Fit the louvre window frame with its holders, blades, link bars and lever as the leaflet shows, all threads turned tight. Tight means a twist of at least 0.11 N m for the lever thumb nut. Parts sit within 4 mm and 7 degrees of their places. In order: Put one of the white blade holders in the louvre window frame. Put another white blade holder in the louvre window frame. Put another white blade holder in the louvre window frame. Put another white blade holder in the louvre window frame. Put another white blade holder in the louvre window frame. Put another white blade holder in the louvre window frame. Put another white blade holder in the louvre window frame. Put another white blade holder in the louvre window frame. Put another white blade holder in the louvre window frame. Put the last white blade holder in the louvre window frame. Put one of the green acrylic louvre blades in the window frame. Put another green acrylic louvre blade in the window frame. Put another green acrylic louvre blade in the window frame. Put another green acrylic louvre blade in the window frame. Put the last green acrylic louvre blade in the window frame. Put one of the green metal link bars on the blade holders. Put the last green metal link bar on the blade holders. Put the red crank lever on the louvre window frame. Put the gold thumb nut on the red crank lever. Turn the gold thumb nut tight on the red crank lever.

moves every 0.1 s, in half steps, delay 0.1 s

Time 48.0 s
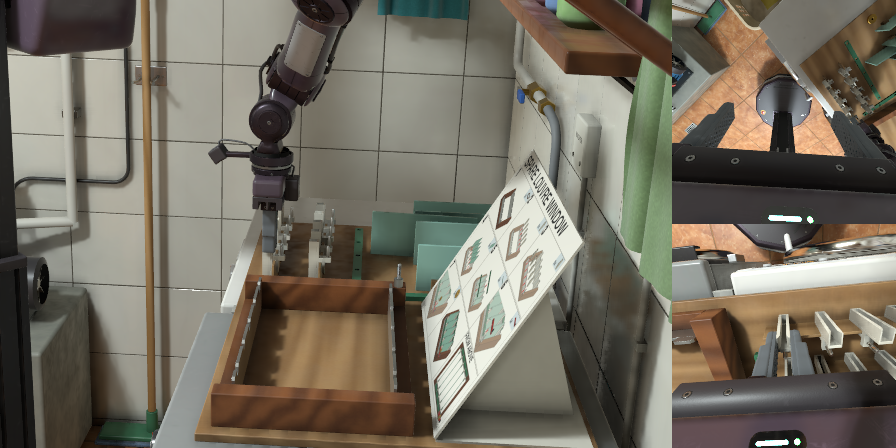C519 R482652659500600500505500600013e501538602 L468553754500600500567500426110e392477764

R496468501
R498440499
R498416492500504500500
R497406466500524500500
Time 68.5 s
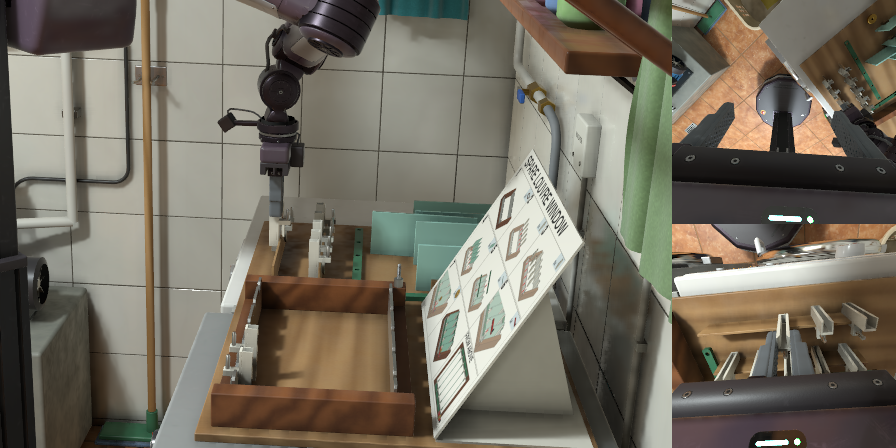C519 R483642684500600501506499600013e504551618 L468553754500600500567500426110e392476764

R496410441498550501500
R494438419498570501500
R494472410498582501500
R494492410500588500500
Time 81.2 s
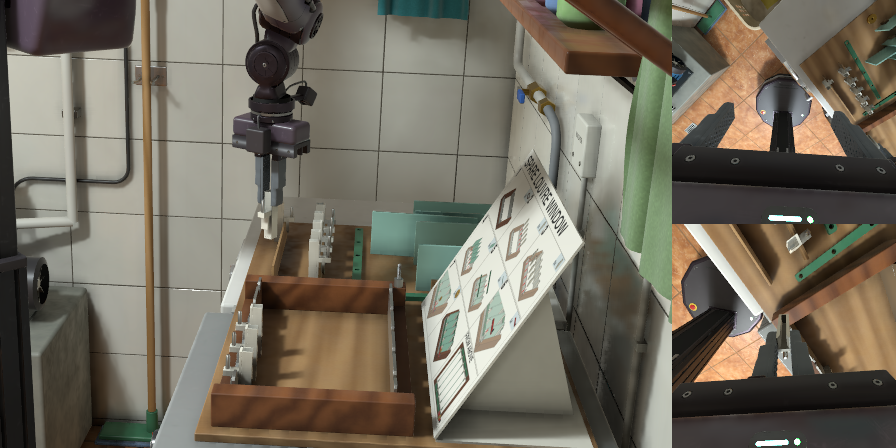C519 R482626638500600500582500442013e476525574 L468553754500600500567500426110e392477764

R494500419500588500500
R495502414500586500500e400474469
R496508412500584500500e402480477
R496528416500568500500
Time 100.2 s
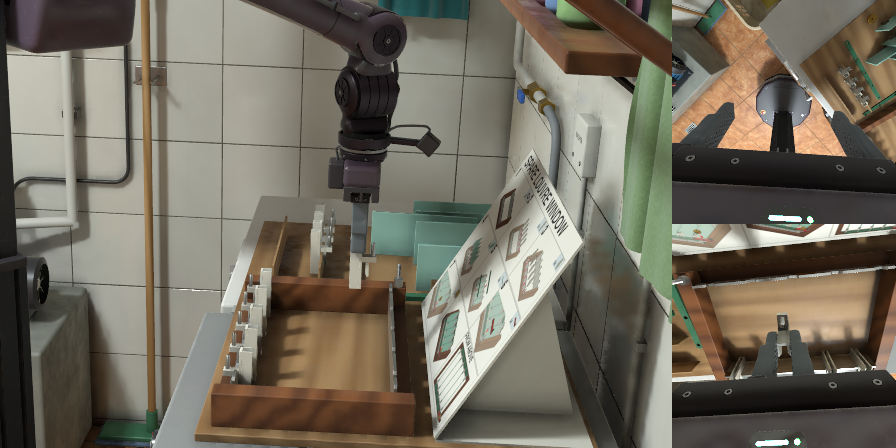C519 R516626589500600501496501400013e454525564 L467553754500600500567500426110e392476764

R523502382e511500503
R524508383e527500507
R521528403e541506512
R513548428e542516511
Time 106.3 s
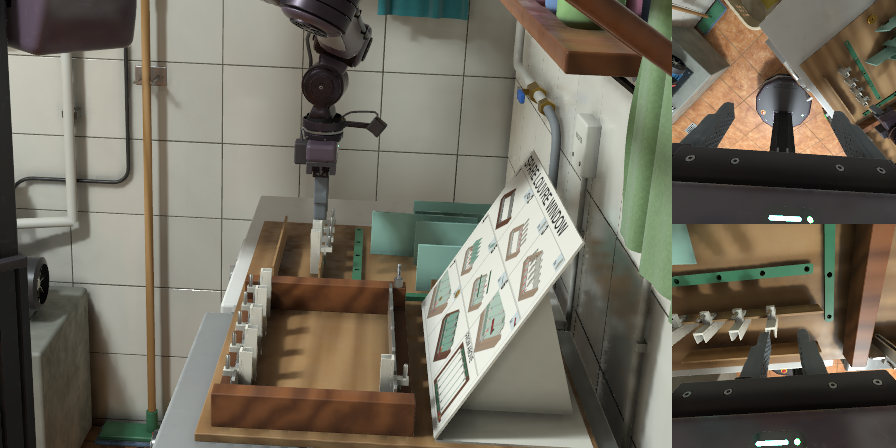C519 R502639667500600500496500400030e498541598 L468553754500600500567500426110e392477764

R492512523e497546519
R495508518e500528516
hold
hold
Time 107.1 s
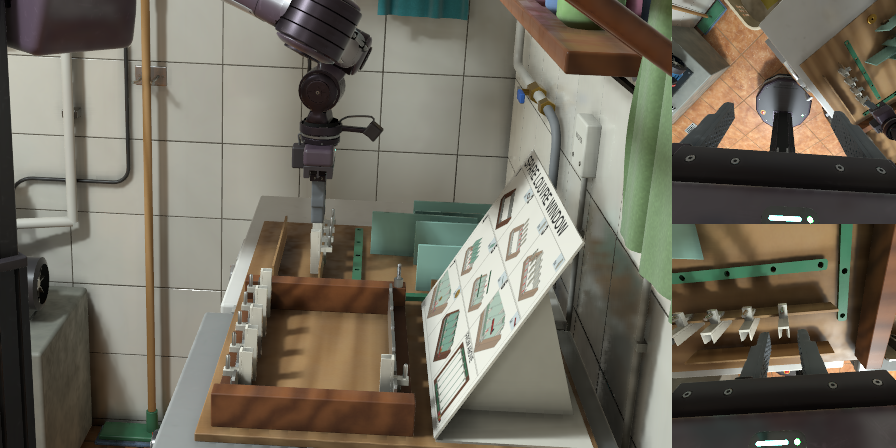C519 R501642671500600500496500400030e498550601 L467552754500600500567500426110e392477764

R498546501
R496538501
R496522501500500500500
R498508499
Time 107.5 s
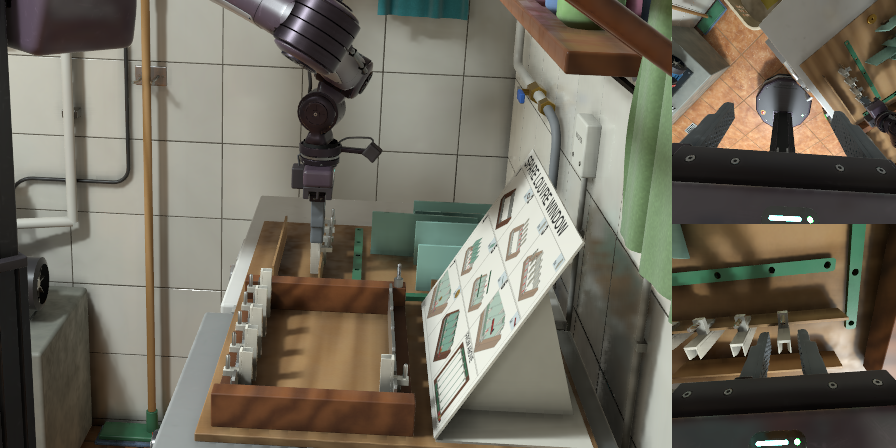C519 R501651671500600500496500400030e497554602 L468553754500600500567500426110e392477764

R498500499
hold
R496498501500500500470
hold
hold
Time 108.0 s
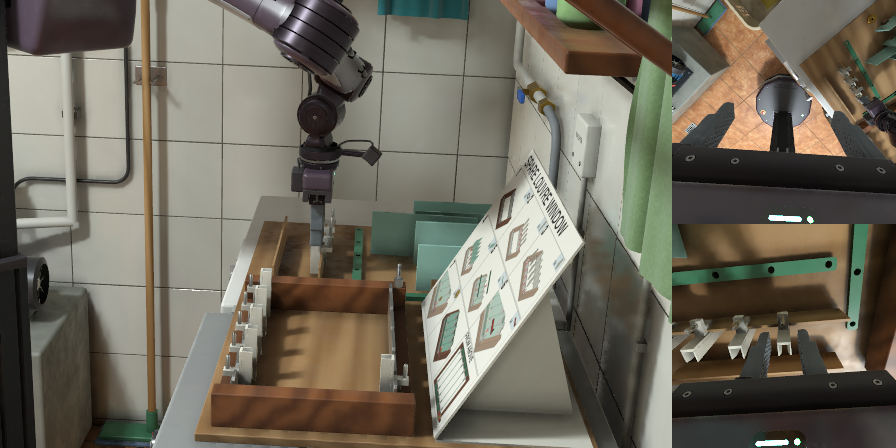C519 R501652671500600500496500400030e497555603 L467552754500600500567500426110e392477764

hold
hold
hold
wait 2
R498486499
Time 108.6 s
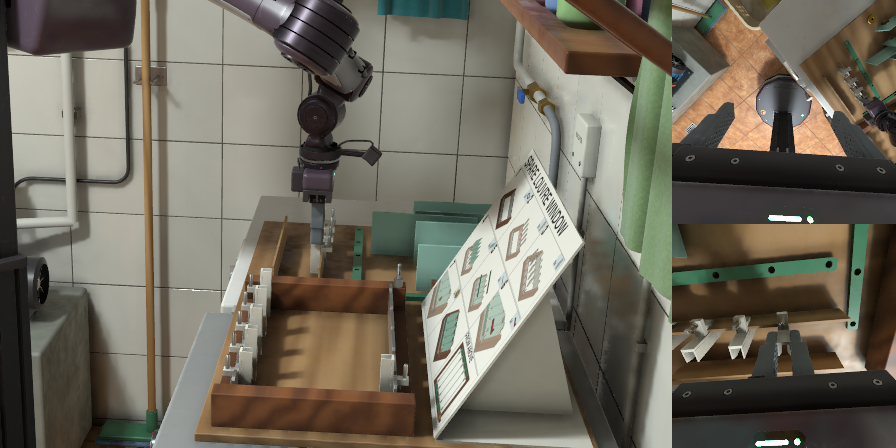C519 R501652671500600500496500400013e497555603 L468553754500600500567500426110e392477764

R498472499
R498462501
R498458501
R498458501
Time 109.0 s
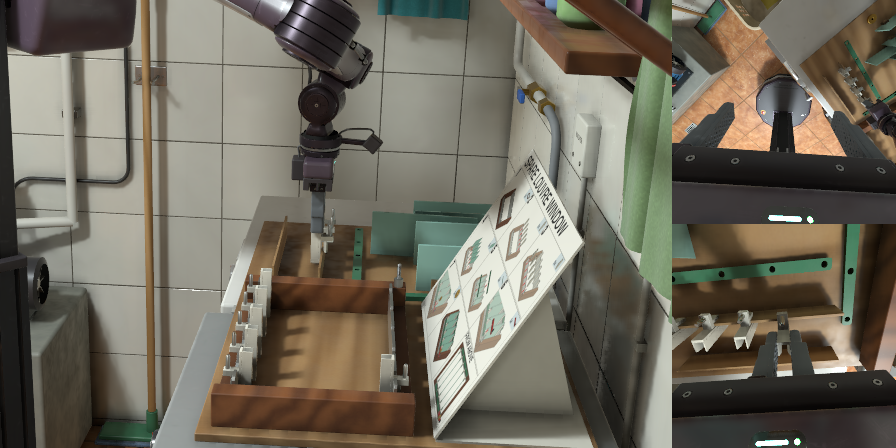C519 R501645671500600500496500400013e497553602 L467553754500600500567500426110e392477764

R498458501e495506497
R504448476e486494473
R511434435e480448441
R519438402
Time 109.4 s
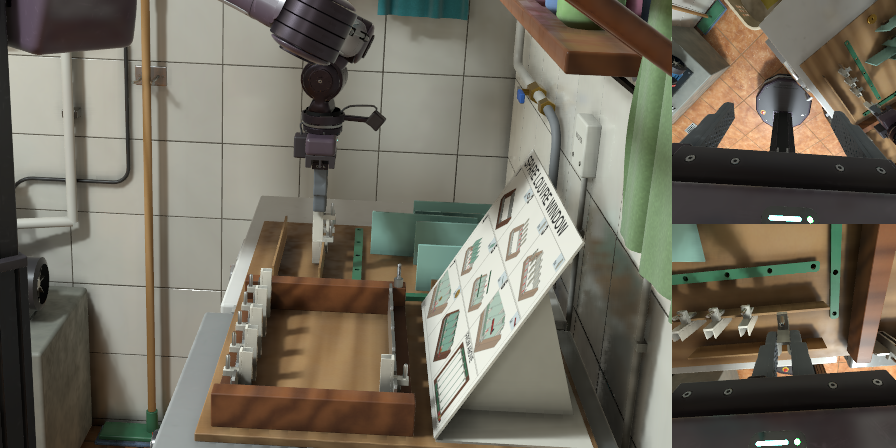C519 R502635667500600500496500400013e496550598 L468553755500600500567500426110e392477764

R522460384
R525480379
R527490379
R527494379e452398476
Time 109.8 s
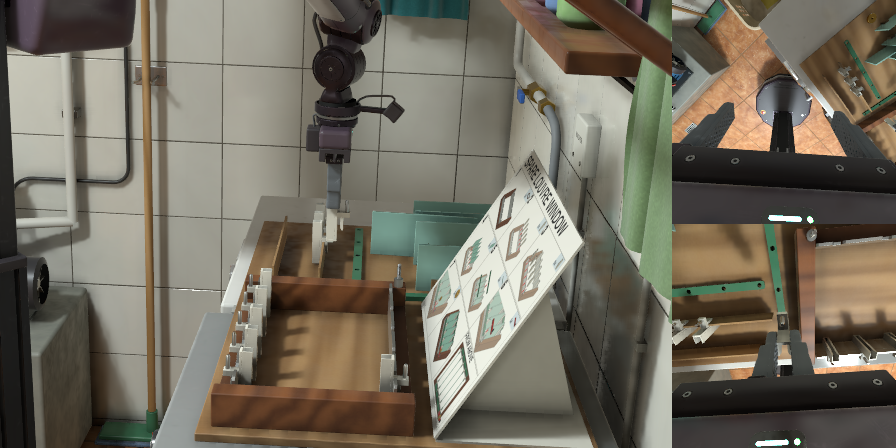C519 R507627641500600500496500400013e487524582 L467552754500600500567500426110e392476764

R526496377e455422486
R528496374
R528496374
R526496375
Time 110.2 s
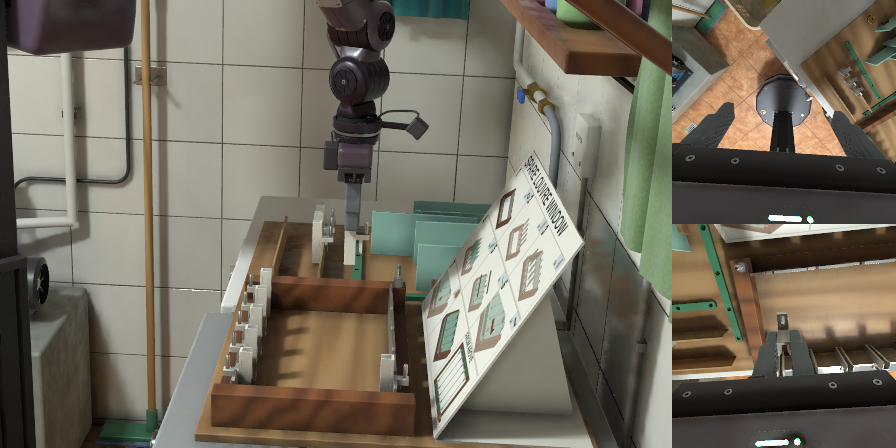C519 R514627614500600500496500400013e477504579 L468553754500600500567500426110e392477764

R526496375
R526498375
R526500377
R522514392
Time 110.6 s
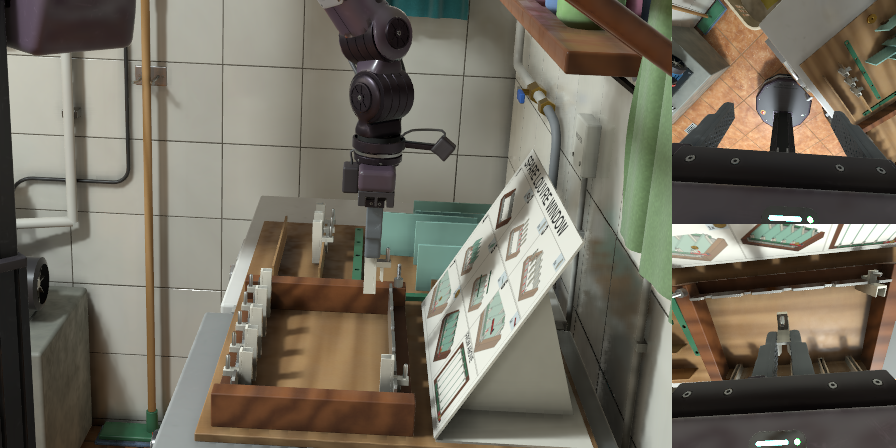C519 R520627586500600500496500400013e473498579 L467552754500600500567500426110e392477764

R517538412
R509548443
R502542477
R497524497
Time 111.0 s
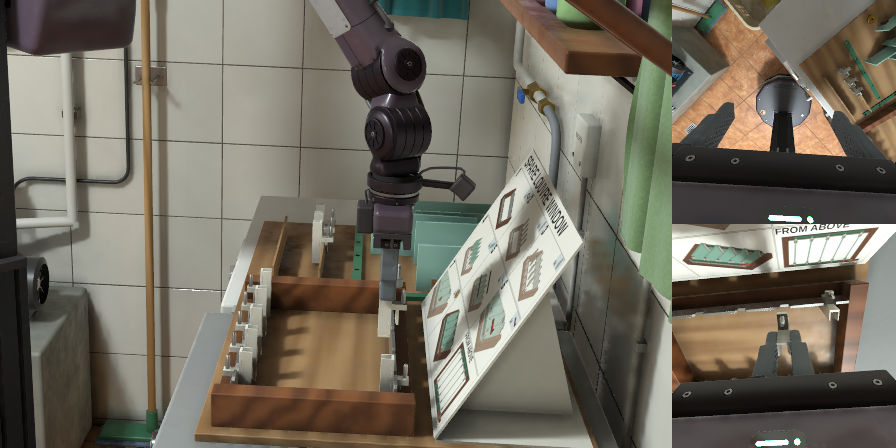C519 R524635569500600501496501400013e476504578 L468553754500600500567500426110e392477764

R494508502
hold
hold
hold
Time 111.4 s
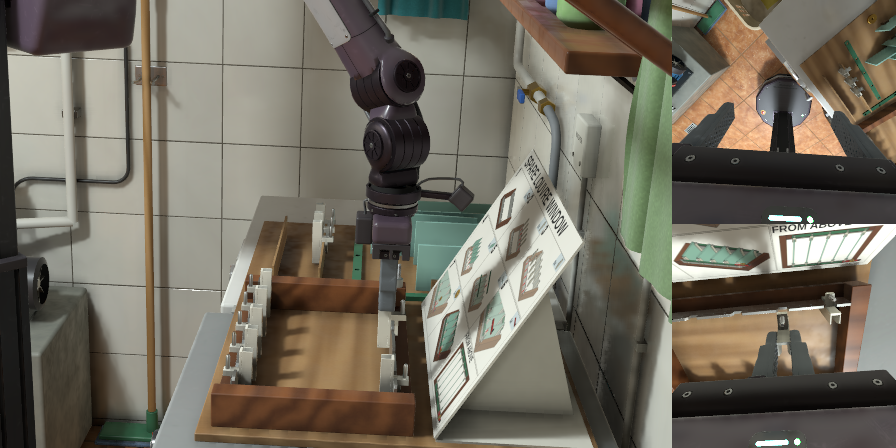C519 R524637569500600500496500400013e477506578 L467553754500600500567500426110e392477764

R500504500
R502510501
R501518502
R498524501
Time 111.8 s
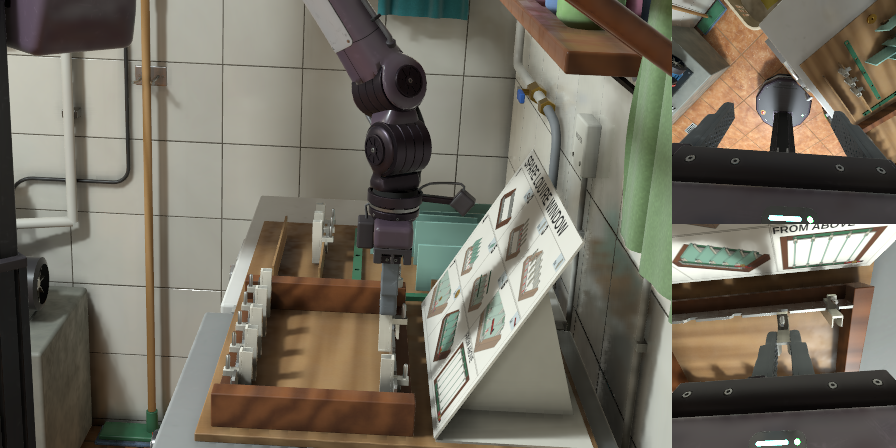C519 R525639570500600500496500400013e478508578 L468553754500600500567500426110e392477764

R498526501
R500526500
R500530500
R499530498
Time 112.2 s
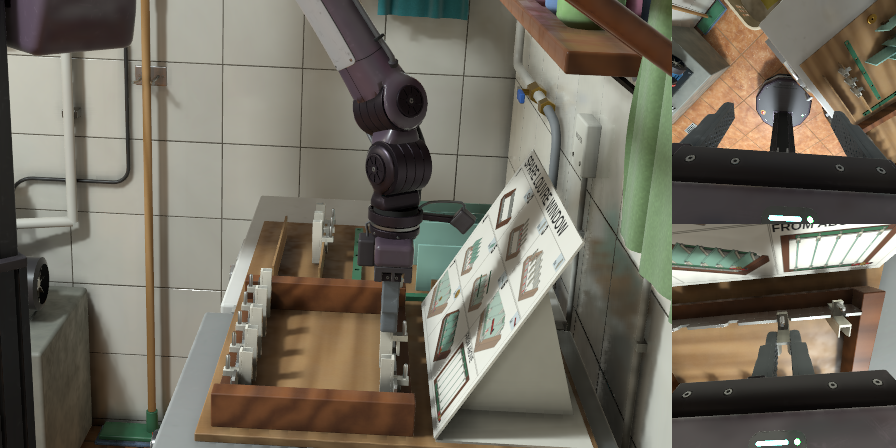C519 R525646570500600500496500400013e481512579 L467553754500600500567500426110e392477764

R500524500
R498518501499500498500
R498512501
hold
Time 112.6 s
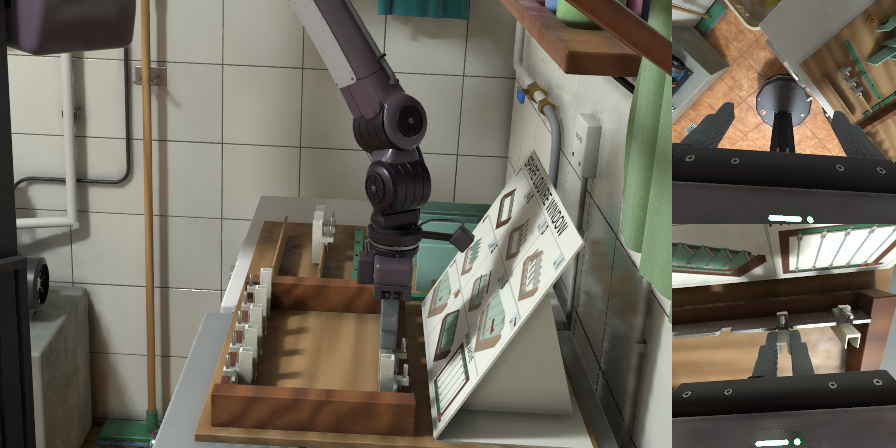C519 R525651570500600500496500400013e483517579 L468553754500600500567500426110e392477764

R500500500
hold
hold
R500498500499500498517
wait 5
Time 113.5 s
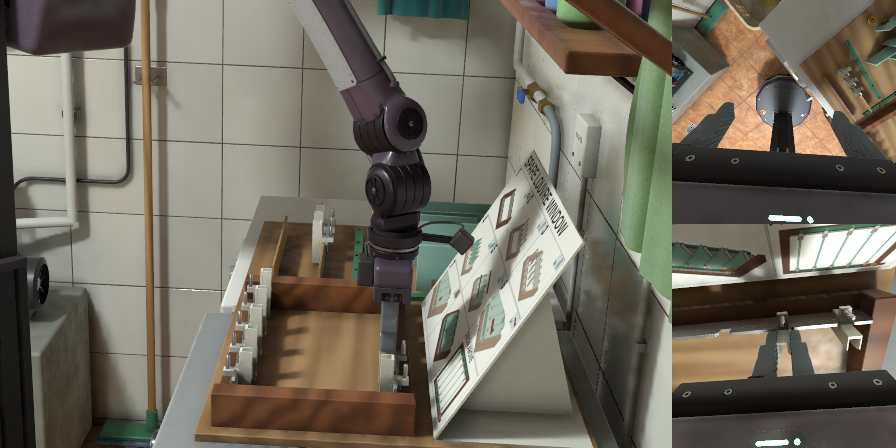C519 R525652570500600500496500400013e483518579 L467553754500600500567500426110e392477764

hold
hold
hold
hold
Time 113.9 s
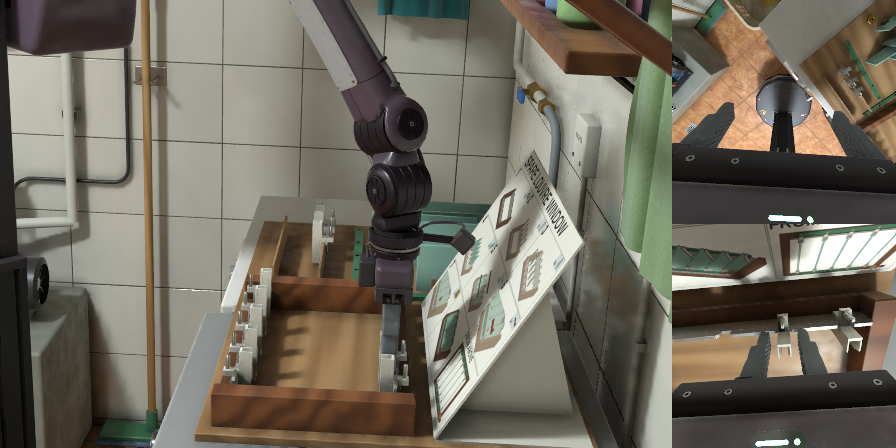C519 R526652570500600500496500400030e483518579 L468553754500600500567500426110e392477764

R496490499
R496476499
R494458510500496500500
R490438530500490500500
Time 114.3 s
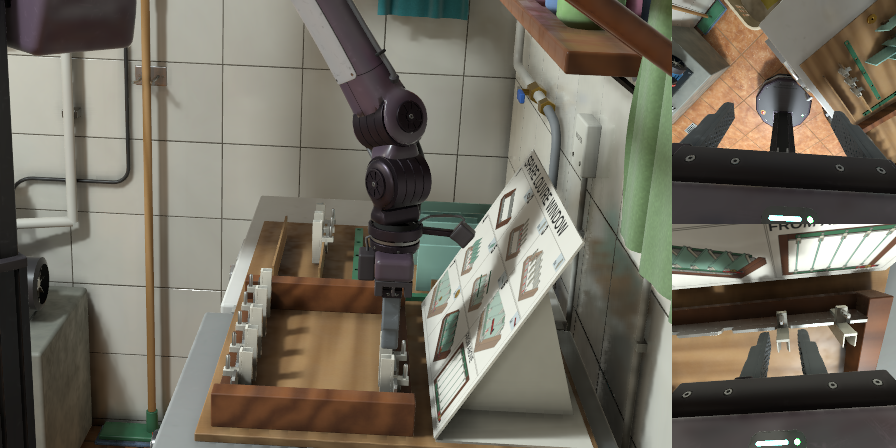C519 R525648570500600500496500400030e482516579 L468553754500600500567500426110e392477764

R485438560500474500500
R477460591500450500500
R473482605501430502500
R476494600501420502500
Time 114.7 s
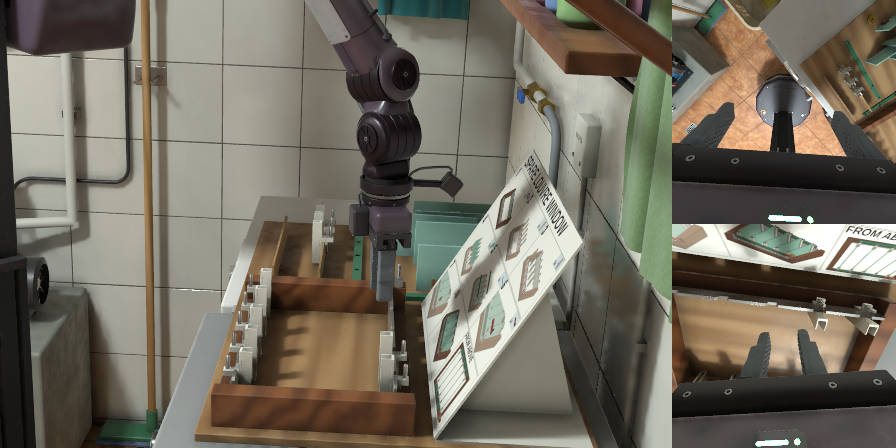C519 R522638585501600500524500403030e478506579 L467552754500600500567500426110e392477764

R478500593500414500500
R477500591500414500500
R477498589500414500500
R477498589500414500500
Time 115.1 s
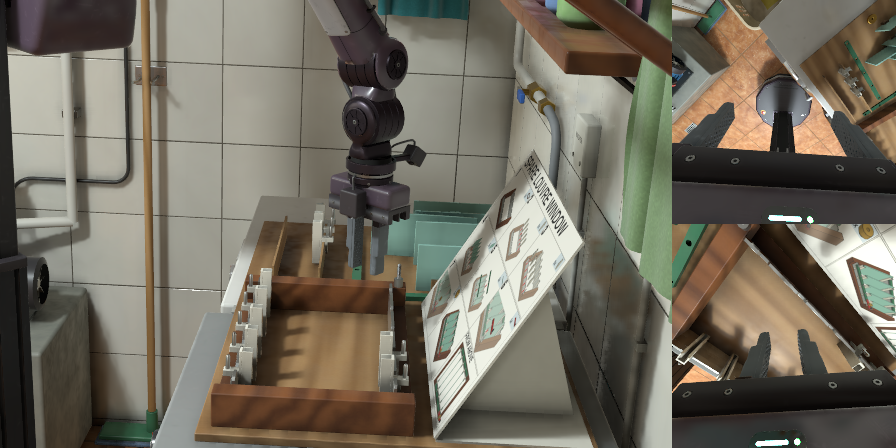C519 R518638606500600500578500438030e481506581 L468553754500600500567500426110e392477764

R476498592500414500500
R477498591500414500500
R479498589500414500500
R479498589500414500500
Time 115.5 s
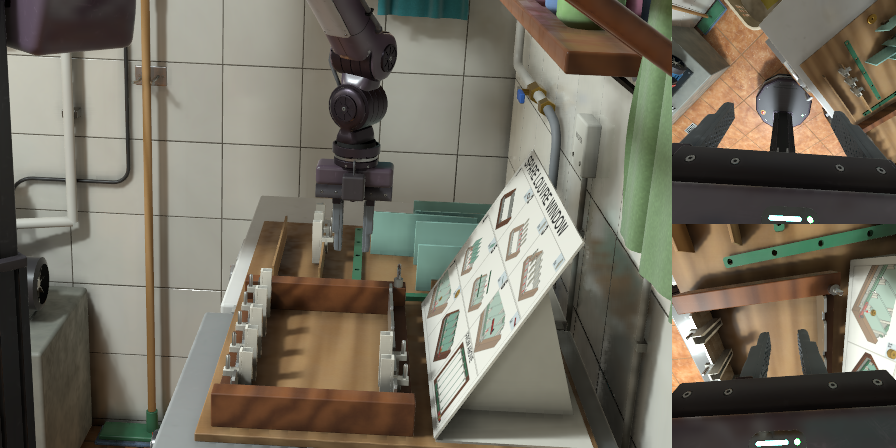C519 R513638626500600500600500500030e485513582 L467553754500600500567500426110e392477764

R477498589500414500500
R477498589500414500500
R477498591500414500500
R479498591500414500500
